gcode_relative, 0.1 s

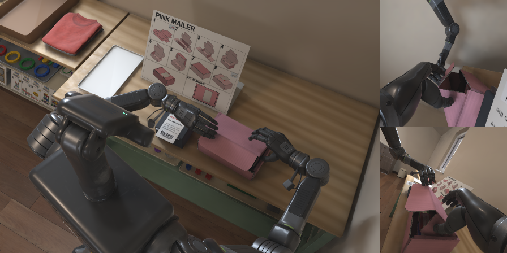R 513 -108 878, -4 62 -78, 17 78 60, 66, tips 15 6 125, 21 87 125, 4 87 125, -12 88 122, -27 90 109. L 452 64 874, 48 -67 -57, 37 74 -55, 63, tips 15 -8 124, 21 -87 125, 4 -84 125, -12 -81 121, -27 -83 109. Base. Camera -81 -317 1924, 40 35 -84, 67 -74 1

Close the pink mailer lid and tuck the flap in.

T1 G91 G1 X0.2 Y-4.8 Z1.1 A-1.2 B0.7 C-1.2 S65.6
T1 M100 (thumb) -0.6 -1.4 -1.2
T1 M100 (middle) 0.0 1.2 0.0
T1 M100 (ring) 0.0 1.2 0.0
T1 M100 (little) 0.0 1.0 -0.1
T2 G91 G1 X-0.3 Y11.3 Z6.8 A0.2 B0.6 C0.3 S63.6
T2 M100 (thumb) -0.1 3.0 -0.1
T2 M100 (index) 0.0 -2.4 0.7
T2 M100 (middle) 0.0 -2.3 0.0
T2 M100 (ring) 0.0 -2.8 0.0
T2 M100 (little) 0.0 -2.3 -0.1
